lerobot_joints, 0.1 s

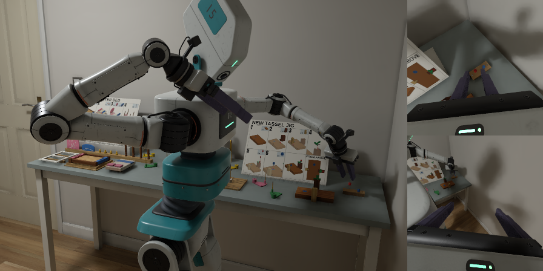R joints 81 137 -16 141 -14 68 -14, 217 -214 1269, 61 52 -60, 66 -75 3, 128. L joints 87 60 -105 88 -128 74 99, 560 512 892, 30 50 -81, 86 -51 0, 34. Torso joints 383. Base. Camera 454 -1123 1435, -32 92 -24, 94 33 1
{"right_j1.pos": 81.1, "right_j2.pos": 136.9, "right_j3.pos": -15.8, "right_j4.pos": 140.8, "right_j5.pos": -14.4, "right_j6.pos": 67.6, "right_j7.pos": -13.7, "right_grip.pos": 100, "left_j1.pos": 87.2, "left_j2.pos": 59.7, "left_j3.pos": -105.3, "left_j4.pos": 87.6, "left_j5.pos": -128.1, "left_j6.pos": 74.4, "left_j7.pos": 99.0, "left_grip.pos": 27, "t1.pos": 383.2, "forward.pos": 0.0, "left.pos": 0.0, "turn_left.pos": 0.0}

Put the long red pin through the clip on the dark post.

{"right_j1.pos": 81.0, "right_j2.pos": 136.9, "right_j3.pos": -15.7, "right_j4.pos": 140.8, "right_j5.pos": -14.4, "right_j6.pos": 67.6, "right_j7.pos": -13.7, "right_grip.pos": 100, "left_j1.pos": 86.8, "left_j2.pos": 59.5, "left_j3.pos": -105.4, "left_j4.pos": 86.7, "left_j5.pos": -128.1, "left_j6.pos": 73.6, "left_j7.pos": 98.6, "left_grip.pos": 27, "t1.pos": 383.1, "forward.pos": 0.0, "left.pos": 0.0, "turn_left.pos": 0.0}
